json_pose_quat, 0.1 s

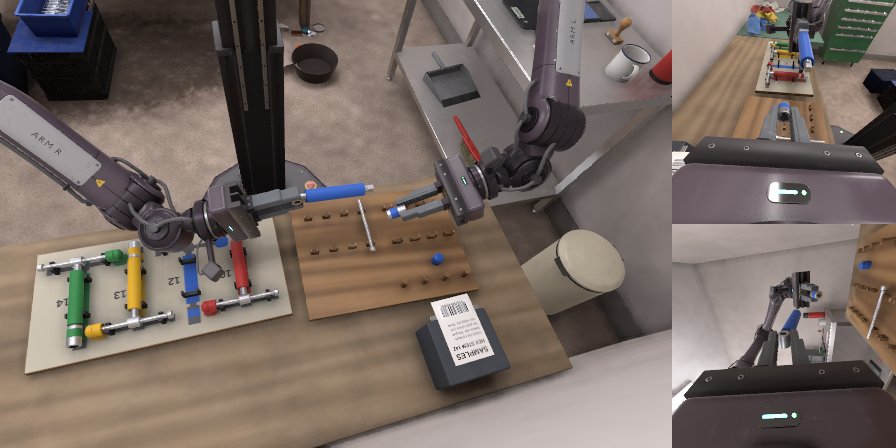R 438 14 1012, 0 98 21, 0 21 -98, 17. L 466 210 971, 1 -92 -40, -100 -1 0, 16. Base. Camera 754 -49 1522, -44 21 -87, 23 97 11
{"right": {"position": [0.438, 0.014, 1.012], "rotation": [0.777, -0.630, 0.000, 0.001], "gripper": 0.017}, "left": {"position": [0.466, 0.210, 0.971], "rotation": [0.385, 0.594, -0.591, 0.388], "gripper": 0.016}, "base": [0.000, 0.000, 0.000]}

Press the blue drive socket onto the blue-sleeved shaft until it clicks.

{"right": {"rotation": [0.778, -0.628, 0.000, 0.001], "gripper": 0.000}, "left": {"position": [0.456, 0.221, 0.993], "rotation": [0.454, 0.542, -0.539, 0.457], "gripper": 0.000}}
